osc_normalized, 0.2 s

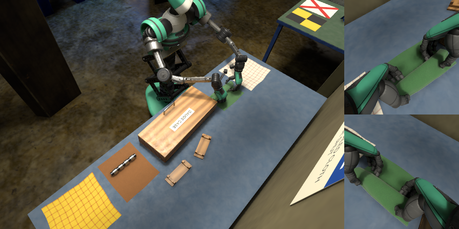R 573 -72 854, -42 22 -88, 91 18 -38, 36, tips 16 25 123, 21 72 124, 4 79 125, -12 74 122, -27 76 109. L 571 57 851, -42 -22 -88, -91 16 39, 48, tips 15 -16 125, 21 -77 126, 4 -81 126, -13 -81 122, -28 -79 110. Base. Camera 1041 -1036 2069, -39 41 -82, 70 71 2

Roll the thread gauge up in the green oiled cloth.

[0.015, -0.010, 0.110, -0.008, -0.065, 0.014, 0.13, -0.003, -0.066, 0.011, 0.000, 0.038, 0.008, 0.000, -0.003, 0.007, 0.001, 0.031, 0.002, 0.000, 0.031, 0.000, 0.006, -0.005, 0.061, -0.008, -0.026, 0.003, 0.01, 0.000, 0.000, 0.000, 0.000, 0.000, 0.000, -0.001, 0.016, -0.001, 0.000, 0.007, 0.005, 0.000, 0.000, 0.000, 0.000, 0.000, 0.000]
